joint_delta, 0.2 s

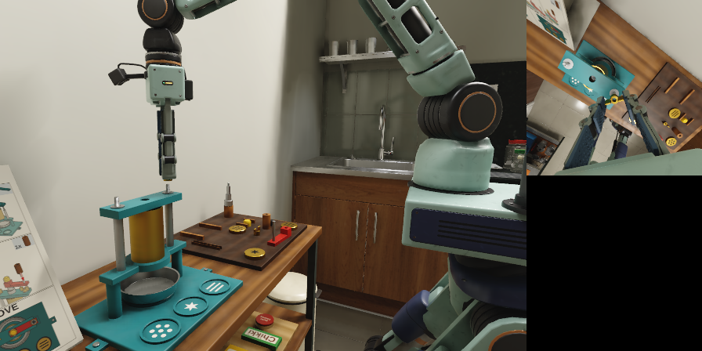R joints -33 34 -8 81 5 66 -27, 524 264 250, 0 1 -100, 78 -63 -1, 37. Torso joints 344. Base. Camera 78 727 339, 45 -88 -17, -89 -46 1

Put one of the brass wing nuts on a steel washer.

R498503501501497497498491 B500500500
